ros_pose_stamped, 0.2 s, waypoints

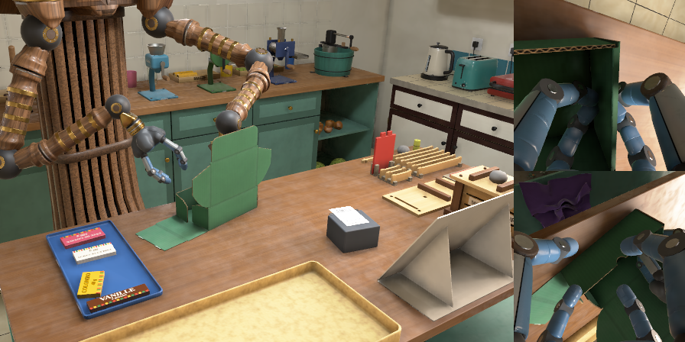R 491 -41 117, 50 38 -78, 79 17 59, 79, tips 0 -49 179, 50 0 179, 0 50 179, -50 0 179. L 650 122 45, -8 28 -96, -69 68 26, 12, tips 0 21 175, 13 -2 171, 3 -11 170, -13 10 171. Base. Camera 1764 -1063 807, -61 69 -39, 75 67 2
right_pose: {position: {x: 0.4908, y: -0.0411, z: 0.1172}, orientation: {x: 0.559, y: 0.759, z: 0.320, w: 0.097}}
right_gripper: {position: 0.0794}
right_thumb: {thumb_x: 0.0000, thumb_y: -0.0494, thumb_z: 0.1792}
right_index: {index_x: 0.0495, index_y: -0.0002, index_z: 0.1789}
right_middle: {middle_x: -0.0002, middle_y: 0.0496, middle_z: 0.1789}
right_ring: {ring_x: -0.0498, ring_y: 0.0001, ring_z: 0.1789}
left_pose: {position: {x: 0.6499, y: 0.1216, z: 0.0446}, orientation: {x: -0.374, y: 0.915, z: 0.149, w: 0.016}}
left_gripper: {position: 0.0124}
left_thumb: {thumb_x: 0.0000, thumb_y: 0.0209, thumb_z: 0.1748}
left_index: {index_x: 0.0129, index_y: -0.0017, index_z: 0.1712}
left_middle: {middle_x: 0.0031, middle_y: -0.0111, middle_z: 0.1703}
left_ring: {ring_x: -0.0128, ring_y: 0.0097, ring_z: 0.1712}
base: {forward: 0.0000, left: 0.0000, turn_left: 0.000}

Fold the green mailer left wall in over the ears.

right_pose: {position: {x: 0.4771, y: -0.0129, z: 0.1053}, orientation: {x: 0.604, y: 0.729, z: 0.294, w: 0.134}}
right_gripper: {position: 0.0798}
right_index: {index_x: 0.0496, index_y: -0.0002, index_z: 0.1788}
right_middle: {middle_x: -0.0002, middle_y: 0.0497, middle_z: 0.1788}
right_ring: {ring_x: -0.0501, ring_y: 0.0002, ring_z: 0.1789}
left_pose: {position: {x: 0.6472, y: 0.1207, z: 0.0360}, orientation: {x: -0.377, y: 0.913, z: 0.154, w: 0.011}}
left_gripper: {position: 0.0000}
left_thumb: {thumb_x: 0.0000, thumb_y: 0.0008, thumb_z: 0.1617}
left_index: {index_x: -0.0109, index_y: -0.0004, index_z: 0.1540}
left_middle: {middle_x: 0.0003, middle_y: 0.0111, middle_z: 0.1543}
left_ring: {ring_x: 0.0112, ring_y: 0.0001, ring_z: 0.1538}
